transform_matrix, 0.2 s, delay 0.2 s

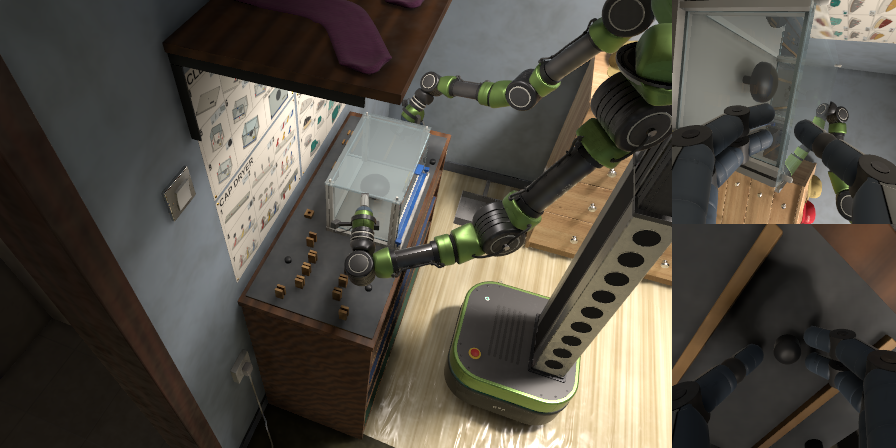R 613 -342 828, 0 0 -100, -71 -71 0, 32, tips 0 -25 145, 12 24 147, -12 24 147. L 605 239 1041, 27 -87 -41, 10 -40 91, 16, tips 0 17 145, 12 -16 147, -12 -16 146. Base. Camera 327 1165 2105, 24 -60 -76, -93 -36 0
right matrix: 0.707 -0.707 0.000 0.613 -0.707 -0.707 -0.003 -0.342 0.002 0.002 -1.000 0.828; gripper: 0.032; thumb: 0.000 -0.025 0.145; index: 0.012 0.024 0.147; middle: -0.012 0.024 0.147
left matrix: 0.958 0.095 0.270 0.605 0.286 -0.399 -0.871 0.239 0.025 0.912 -0.409 1.041; gripper: 0.016; thumb: 0.000 0.017 0.145; index: 0.012 -0.016 0.147; middle: -0.012 -0.016 0.146
base: 0.000 0.000 0.000

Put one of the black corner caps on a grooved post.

right matrix: 0.708 -0.707 0.002 0.613 -0.707 -0.708 -0.003 -0.342 0.003 0.001 -1.000 0.828; gripper: 0.016; thumb: 0.000 -0.016 0.145; index: 0.012 0.015 0.147; middle: -0.012 0.015 0.147
left matrix: 0.958 0.096 0.270 0.605 0.286 -0.399 -0.871 0.239 0.024 0.912 -0.410 1.042; gripper: 0.015; index: 0.012 -0.015 0.147
